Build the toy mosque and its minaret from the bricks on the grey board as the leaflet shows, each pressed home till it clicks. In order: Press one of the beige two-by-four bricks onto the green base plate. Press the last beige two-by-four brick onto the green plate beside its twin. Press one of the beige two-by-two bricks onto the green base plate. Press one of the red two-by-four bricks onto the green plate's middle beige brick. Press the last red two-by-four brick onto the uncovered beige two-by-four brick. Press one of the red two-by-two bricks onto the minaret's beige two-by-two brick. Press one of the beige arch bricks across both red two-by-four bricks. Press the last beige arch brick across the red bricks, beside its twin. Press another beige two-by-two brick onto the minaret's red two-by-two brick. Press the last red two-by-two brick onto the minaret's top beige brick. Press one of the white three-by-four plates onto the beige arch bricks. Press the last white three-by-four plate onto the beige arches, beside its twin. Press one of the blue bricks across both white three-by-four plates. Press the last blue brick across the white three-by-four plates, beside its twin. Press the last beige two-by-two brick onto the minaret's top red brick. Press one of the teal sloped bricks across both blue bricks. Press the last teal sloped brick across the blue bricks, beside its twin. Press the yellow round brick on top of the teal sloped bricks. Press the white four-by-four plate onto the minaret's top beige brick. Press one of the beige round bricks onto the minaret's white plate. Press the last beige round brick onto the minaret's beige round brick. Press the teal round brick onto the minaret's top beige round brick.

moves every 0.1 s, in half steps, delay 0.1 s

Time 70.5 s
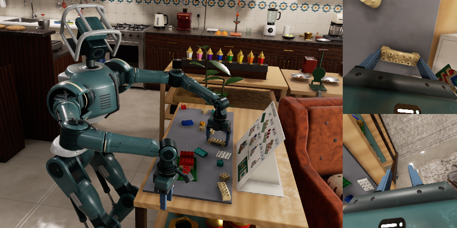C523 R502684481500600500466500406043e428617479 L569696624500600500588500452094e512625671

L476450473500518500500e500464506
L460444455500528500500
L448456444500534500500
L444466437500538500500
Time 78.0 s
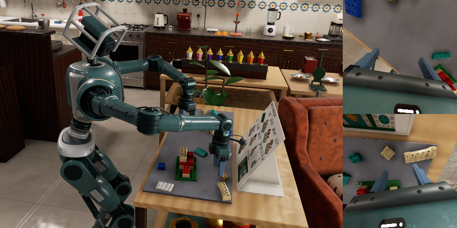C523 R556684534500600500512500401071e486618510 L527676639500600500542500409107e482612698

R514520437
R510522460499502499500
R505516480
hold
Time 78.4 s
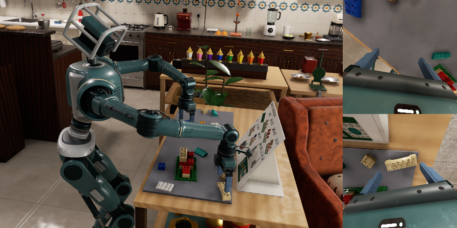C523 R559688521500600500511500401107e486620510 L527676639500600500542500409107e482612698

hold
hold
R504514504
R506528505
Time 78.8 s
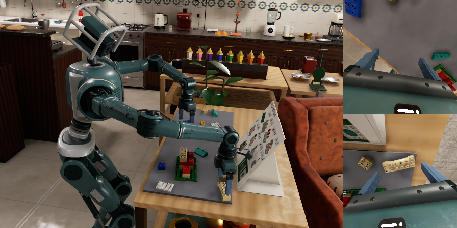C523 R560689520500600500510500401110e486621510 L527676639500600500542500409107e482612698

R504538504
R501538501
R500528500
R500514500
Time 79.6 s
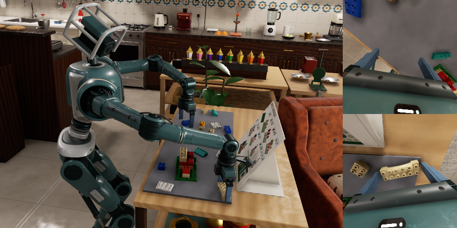C523 R560698521500600500510500401110e488624512 L527676639500600500542500409107e482612698

hold
R500500500
hold
hold
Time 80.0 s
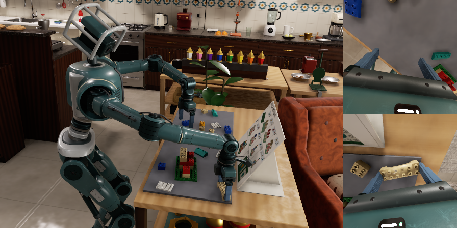C523 R560698521500600500510500401094e488624512 L527676639500600500542500409107e482612698

R499496504
R490476520
R476454541500504500500
R462450565500506500500e478468477 Le500500500
R450458584501508501500
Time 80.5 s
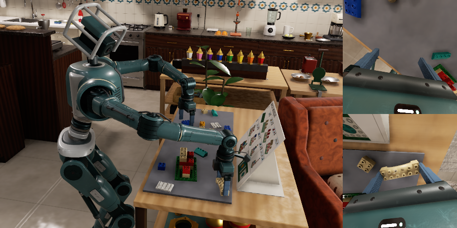C523 R558693525500600500509500400094e486622510 L527676639500600500542500409107e482612698

R444468596501508501500
R444474596501510501500
R443478600501510501500
R443484597501510501500
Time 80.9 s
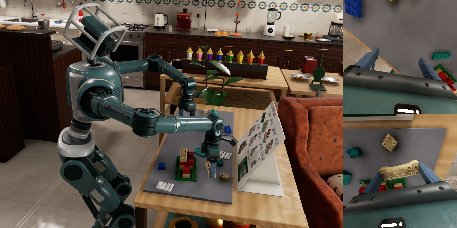C523 R547686544500600500503500400094e482618507 L527676639500600500542500409107e482612698

R444488596500508500500
R448492588500508500500e519486520
R459498571501506501500e519490520
R470504554501504501500
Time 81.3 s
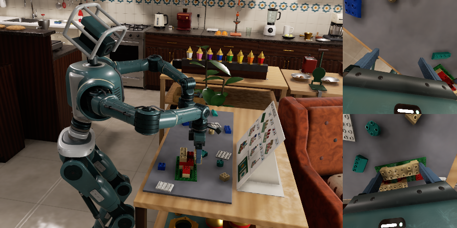C523 R535683564501600500496500400094e484616509 L527676639500600500542500409107e482612698

R483506528501504501500
hold
R500500500
hold
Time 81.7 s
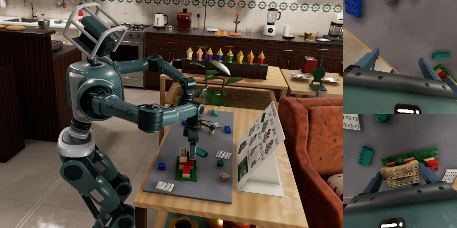C523 R530683571500600500494500400094e486616511 L527676639500600500542500409107e482612698

hold
hold
R501500499
hold
R501500499
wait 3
R494504500
R487510499497500500500
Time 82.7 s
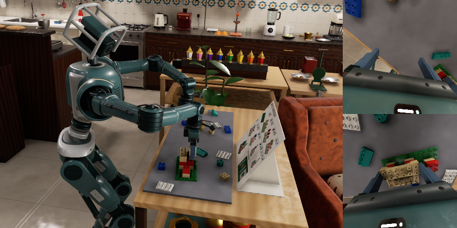C523 R531683571500600500494500400094e486616511 L527676639500600500542500409107e482612698

R490516499
R494516500
R496510504
R493506505
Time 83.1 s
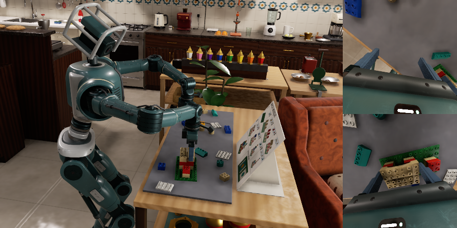C523 R529686571500600500494500400094e486616511 L527676639500600500542500409107e482612698

R494504500
R497502494
R500502494
R503504500
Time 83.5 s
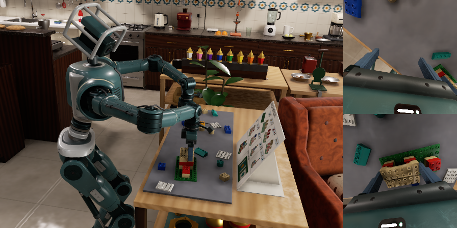C523 R528686571500600499494499400094e486616510 L527676639500600500542500409107e482612698

R501518501
R501530501
R501528501
hold
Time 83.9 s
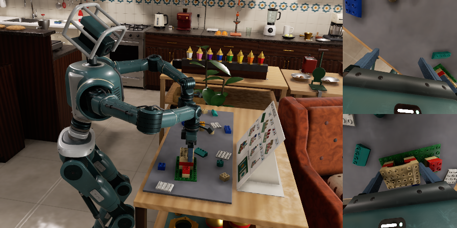C523 R528687571500600499494499400094e486617510 L527676638500600500542500409107e482612698

hold
hold
R500514500 L504498520500512500460
R500504500500500500513 L503496544500522500460
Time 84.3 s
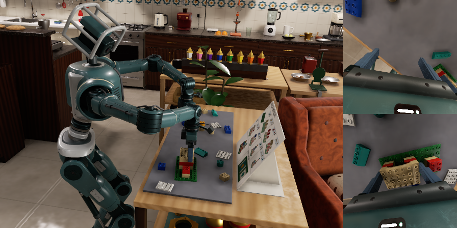C523 R528687571500600499494499400094e486617511 L527676639500600500541500409107e482612698

R500500500 L504496561500530500460
L503498568500536500460
L502498572500538500460
L502500572500536500500
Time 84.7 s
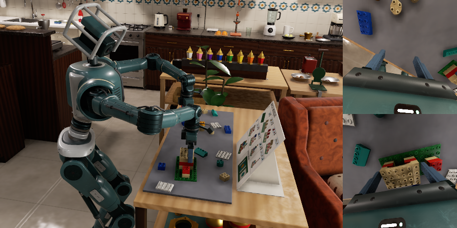C523 R528687571500600499494499400107e486617510 L527675652500600500518500402072e479612707

L501502569500536500500
R500494500 L500504571500538500500
R500468500 L502504572501538501500
R506442497500496500500 L503504571501536501500
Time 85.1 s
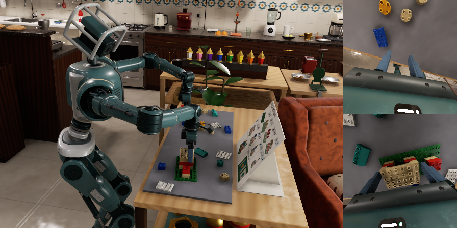C523 R528686571500600499494499400107e486617510 L528676667500600500491500400046e473613718

R526452481500484500500 L502504572500536500500
R551480463500470500460 L502506572500538500500
R566498455500464500460 L503506571500538500500
R567506453499462501460e512496514 L501506569500538500500
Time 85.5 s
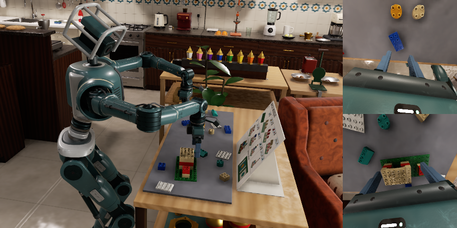C523 R536678566500600500509500400101e485615510 L528677683500600500464500407046e467614725

R566510455499462501460 L502504572500536500500
R566512455500462500460 L502506572500536500500
R566518452500462500468 L503506571500538500500
R565520453501462499500 L501508569500538500500
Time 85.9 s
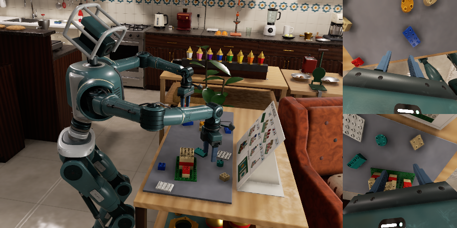C523 R550680556499600500536500407065e488615513 L528678698500600500440500420046e462616732

R563526455501462499500 L503508571500538500500
R559530459499466499500 L503508571500536500500e479498516
R547534470499474499500 L502508572500538500500
R529534480499484499500 L502510572501538499500
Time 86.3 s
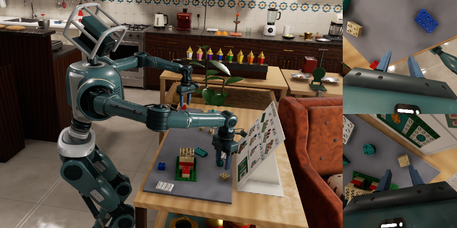C523 R563686547499600500558500419047e493618519 L529679713500600500421500439046e458617736

R514524491500492500500 L500512571500538500500
L502510572500538500500
L503512571500538500500
L503516571501536499500
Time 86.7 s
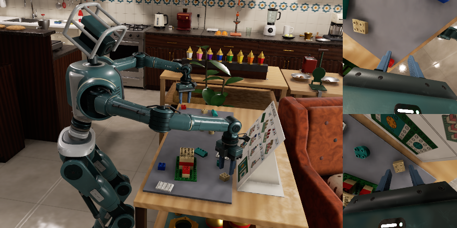C523 R566690545499600500563501422047e496621523 L529682729500600499407500464046e455618738

L503518568501536499500
L501520564501534501500
L501524550501526501500
L501524534500518500500
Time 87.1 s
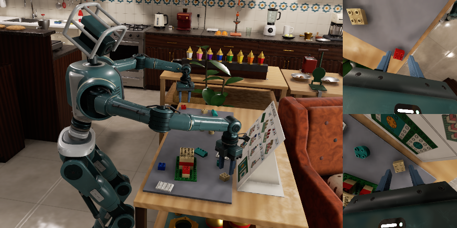C523 R566690545499600500562500422047e496621523 L529686743500600500401500488046e455621738

L501516517
hold
hold
hold
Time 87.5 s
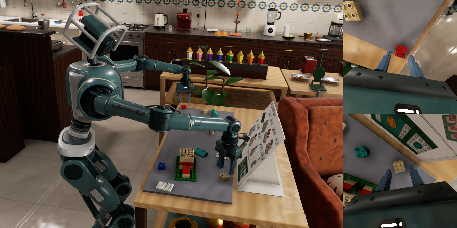C523 R566690545499600500562500422047e495621523 L529688746500600500400500494046e455623737

R497520500500498500500 L496510499
R494538500 L494522497
R496540499500498500500 L496532499
R500530500501498499473 L499534499
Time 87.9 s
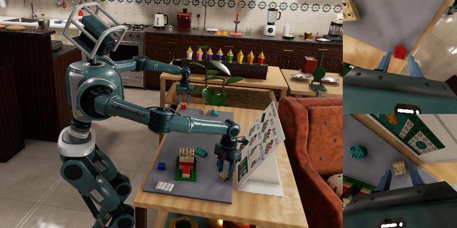C523 R565695545499600500563500422047e495622523 L529691746500600500400500493046e455624738

R501518501 L499528499
L500516500
L500506500
hold
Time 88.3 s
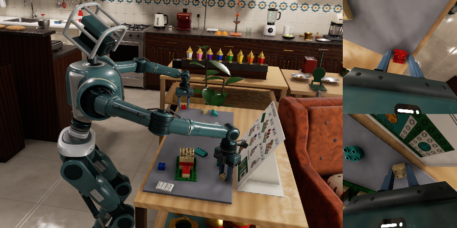C523 R565698545500600501564501423031e496624523 L528696746500600500400500493046e455626737

L500500500500500500474
R499500499
hold
R500500500
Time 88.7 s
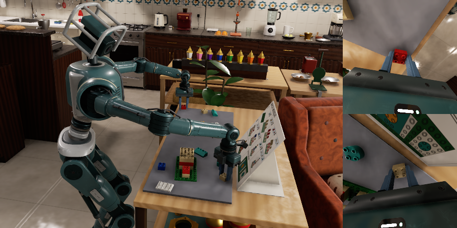C523 R565698545500600501564501423030e495624523 L528696746500600500400500493031e455626737

hold
hold
R497496500
R486472501500494500500
R472446501499484499500 L500496497
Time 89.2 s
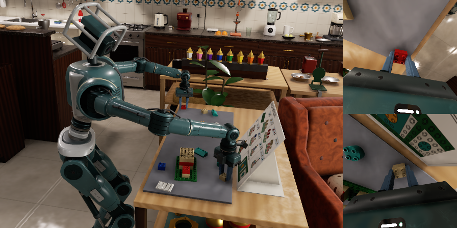C523 R565698545500600501564501423030e495624523 L528696745500600500400500493030e455626737

R455440502499474499500 L502478486500496500500
R439450504499466501500 L504458469500492500500
R432462503500462503500 L510450442500486500500
R432470503501462501500 L512456422500482500500
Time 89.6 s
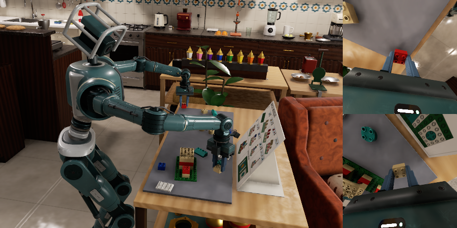C523 R556686546501600500576499435030e489619513 L529692742500600500400500491030e455624738

R432478503501462501500 L515464410500480500500
R434484504499462501500 L513472409500478500500
R434488504499462501500e480498484 L515478407500478500500e525482479
R434494504500464500500e461500469 L515482407500478500500
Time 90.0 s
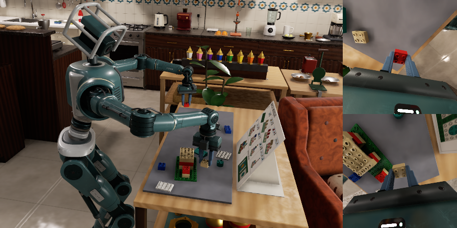C523 R541681546500600500591500460030e479617504 L532684724500600500403500476030e458620735

R434500501501464501500e458506469 L513486412500478500500
R439504501501466501500e459500473 L512490419499480499500
R452516502500474500500e472506483 L510500436499484501500
R468518503500482500500 L508502456499488501500
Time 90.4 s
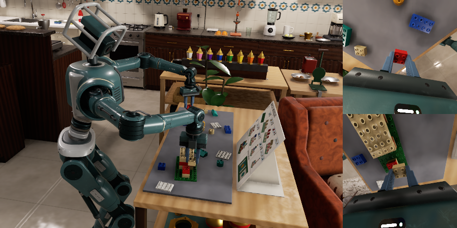C523 R527681547500600500599500485030e471617498 L535681705500600500408500461030e464617730

R483514501 L503504476
hold
R500500500500500500500
hold
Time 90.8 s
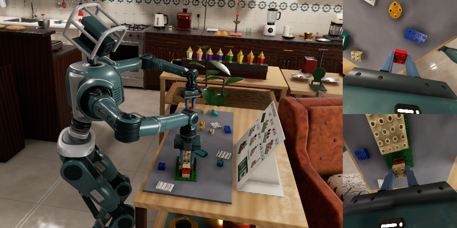C523 R523684547500600500600500493030e468618496 L536681699500600500410500456030e466618727

R501502501
R501510501501498501500
R500518503
R499516501
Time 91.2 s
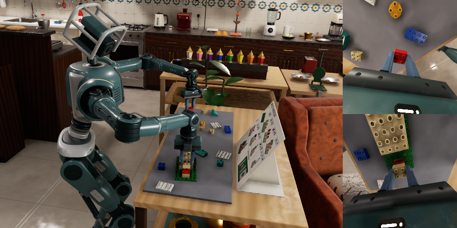C523 R523685547499600500600501494030e468618496 L536681699500600500410500456030e466618727

R497506497
R500502497
R503500497
R501500499499500501500
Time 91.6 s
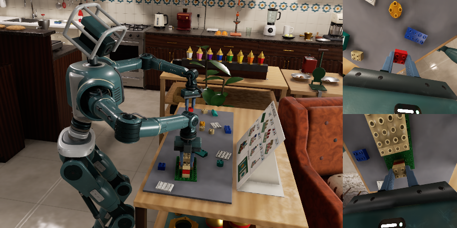C523 R523686547499600501600501494030e468619496 L536681699500600500410500456030e466618727

R501504501
R499516501
R499528501
R499528501
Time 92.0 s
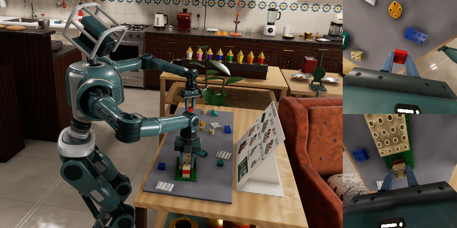C523 R523687547500600500600500494030e469619497 L535681699500600500410500456030e466618727

hold
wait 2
R500514500
R500504500501500501513
R500502500
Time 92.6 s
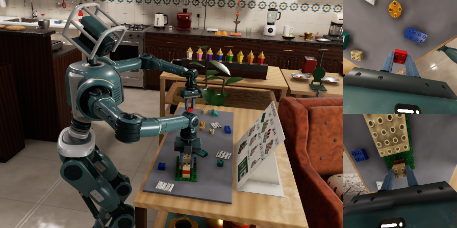C523 R523687547499600500600501494030e469619497 L535681699500600500410500456030e466618727

R500500500
L500498500
R500496500
R500480500
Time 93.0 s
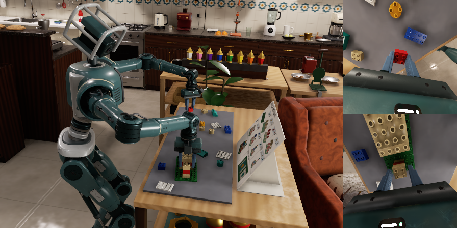C523 R523687547499600501600501495043e469619497 L536681699500600500410500456030e466618727

R500462500499500499500
R500458500
R499466501
R499480501
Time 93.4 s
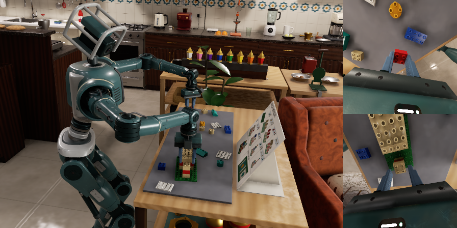C523 R523680547500600500600500494043e468618496 L536681699500600500410500456030e466617727

hold
hold
hold
B500500497
B500501489
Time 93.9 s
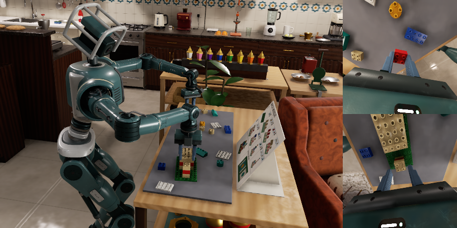C523 R523678547500600500600500494043e468617496 L536681699500600500410500456030e466618727

B500502477
B500503465
B501503454
B501504445
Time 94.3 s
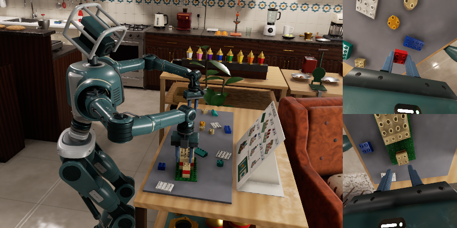C523 R518678541499600500599500488043e460617493 L540681692500600500408500462030e473618724

B501504436
B500505429
B501505425
B501506423
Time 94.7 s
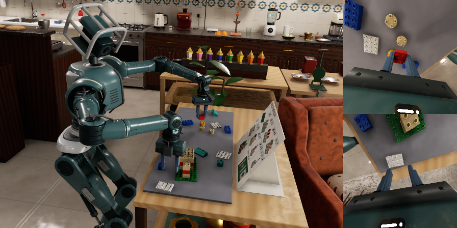C523 R502678523500600500595500470043e436617487 L552681668499600500402499480030e491618711

B501506422
R500500500 B501506422
B501505424
B501505430
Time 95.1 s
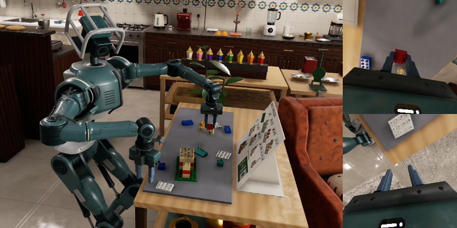C523 R478678506500600500586500449043e406617486 L560681635499600500400499503030e511618692

B500505437
L501500501499500499500 B500504445
B500503454
L500500500 B501502465
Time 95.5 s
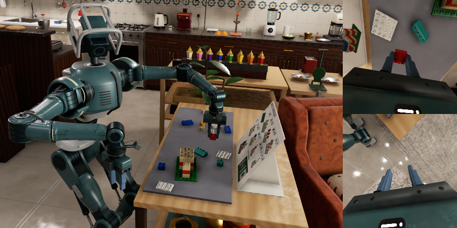C523 R455678497500600500575500433043e380617491 L560681607500600500402500522030e523618672

B501502476
B500501488
hold
hold
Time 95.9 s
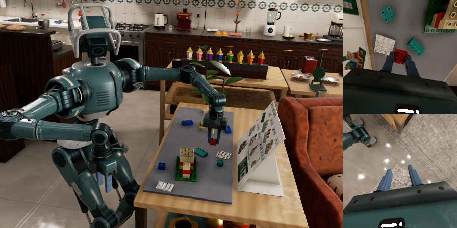C523 R446678494500600500569500428043e370617494 L559681596500600500405500530030e527618664

hold
hold
hold
L482488475500496500500
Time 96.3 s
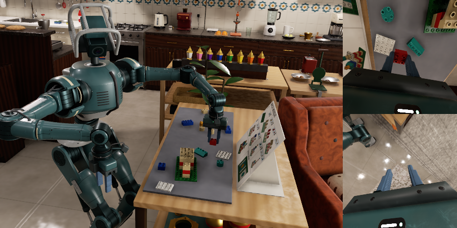C523 R446678494500600500569501428043e371617494 L559681596500600500404500529030e527618664

L464476448500492500500
L447474424500490500500
L440482412500488500500
L437488406500488500500
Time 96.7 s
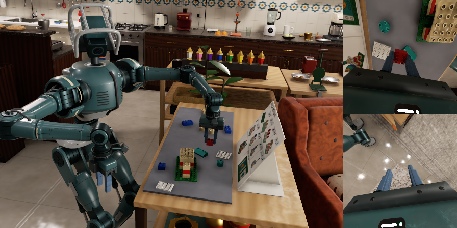C523 R446678494500600500569500428043e371617494 L552678587500600500403500525030e527616658

L437492406500488500500
L437496409500488500500
L435498408500488500500
L438500411500488500500
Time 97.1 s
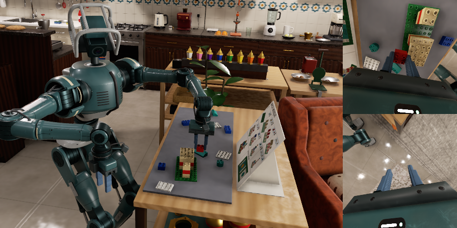C523 R446678494500600500569500428043e371617494 L538676567500600500401500516030e522615640

L440502415500488500500
L453506433500490500500
L467508453499494501500
L483506477
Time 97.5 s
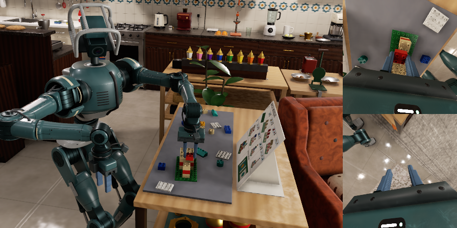C523 R446678494500600500569500428043e371617494 L526676549500600501400500507030e514617623

L495502493499498499500
hold
hold
hold
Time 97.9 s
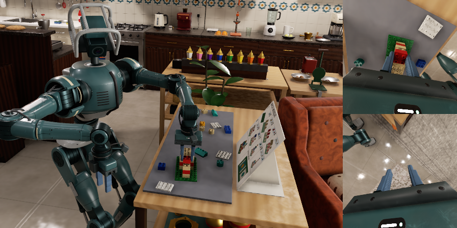C523 R446678494500600500569500428043e371617494 L524677546500600500400500505030e512617621

hold
L500510497
L500520497
L500518500
L504506504497500500500
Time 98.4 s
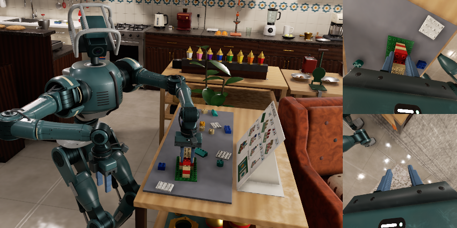C523 R446678494500600500569501428043e371617494 L524680546500600500400500506030e512619620

L502500504
L497498503500500500500
L496498499
L498502496
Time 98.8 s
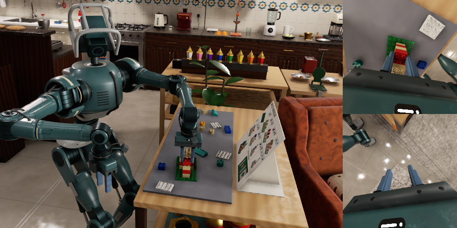C523 R446678494500600500569501428043e371617494 L524680546500600499400500506030e513619621

L503516497
L501528499
L500528500
hold
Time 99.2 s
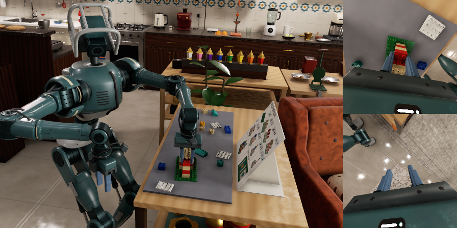C523 R445678494500600500569500428043e371617494 L524680546500600499400500506030e512619620

hold
hold
L500512500
L500502500500500500513
L500500500
